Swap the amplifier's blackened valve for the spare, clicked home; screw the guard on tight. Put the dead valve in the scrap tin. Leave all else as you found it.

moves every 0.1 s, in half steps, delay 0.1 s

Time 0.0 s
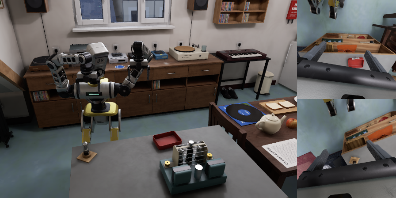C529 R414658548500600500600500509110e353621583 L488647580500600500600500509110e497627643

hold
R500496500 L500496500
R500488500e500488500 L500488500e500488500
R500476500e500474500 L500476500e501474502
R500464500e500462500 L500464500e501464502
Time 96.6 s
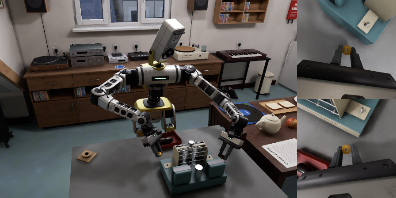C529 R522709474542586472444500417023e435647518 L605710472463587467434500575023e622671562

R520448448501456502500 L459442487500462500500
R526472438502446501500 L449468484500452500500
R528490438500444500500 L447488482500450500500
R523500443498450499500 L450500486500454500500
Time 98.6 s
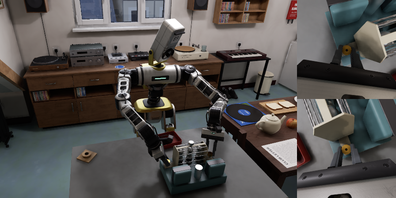C529 R532703451550587505511500401023e471651512 L587703467488587451403500524023e618672559

hold
R500500500
hold
R500502500
R500504500 L500504500
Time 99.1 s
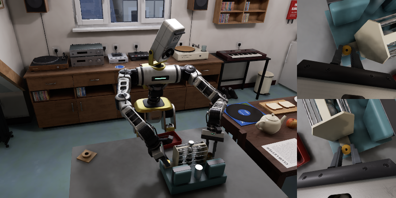C529 R532704451550587505510500401023e471652512 L587704467488587451403500524023e618672559

R500508500500504500500 L500506500500504500500
R501506498500524500500 L500506500500524500500
R499502496500546500500 L500502500500546500500
R499500496500558500500 L500502500500556500500
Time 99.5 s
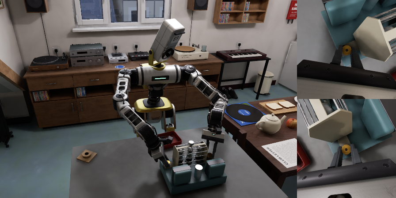C529 R532705451550587499498500400023e467652512 L586705467482587453407500536023e619672559

R499500496500562500500 L500502500500560500500
R499500496500568500500 L500502500499568498500
R497500497500574500500 L500502500499574498500
R498500499500568500500 L501502502500568500500
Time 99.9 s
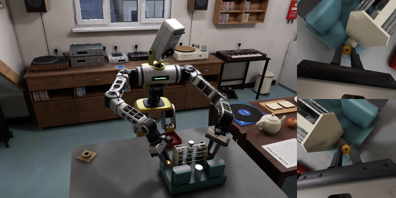C529 R532705451543587476451500413023e456649512 L586705467462587467435500576023e617669556

R498500499500542500500 L500502500500540500500
R498502501500508500510 L502502499499506498510
R500500500500466500500 L501502498499466498500
R501500502500436500500 L501502498500436500500
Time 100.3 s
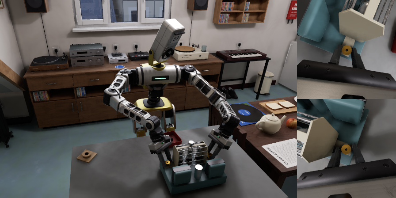C529 R532705451538587467435500424033e455645513 L586705467457587475451500587033e612665551

R501500502500426500500 L500500500500428500500e529534535
R503500503500430500500 L502498499500432500500e507540525
R503500503500436500500 L501498498501436502500
R501500502500438500500 L502500499501438502500
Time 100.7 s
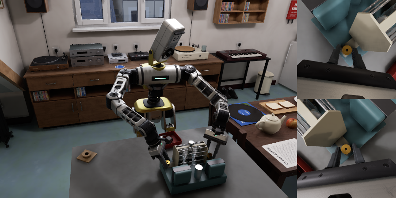C529 R532705451549587491481500402033e458651512 L586705467475587457414500552033e617672558

R501500502500448500500 L502500499500448500500
R501502502500472500500 L502500499500472500500
R499500498498502501467 L500500500500502500467
R499500496498532501500 L498500501500532500500
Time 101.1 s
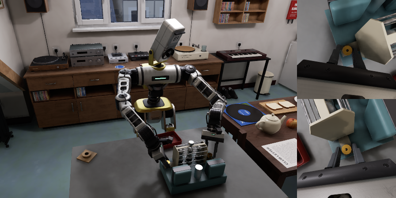C529 R532705451550587505510501400033e471652512 L587705467488587452403500525030e617674559

R499500498500552500500 L500500500500552500500
R499500498500560500500 L500500500500560500500
R499500498500566500500 L500500500500566500500
R497500497500572500500 L500500500500572500500
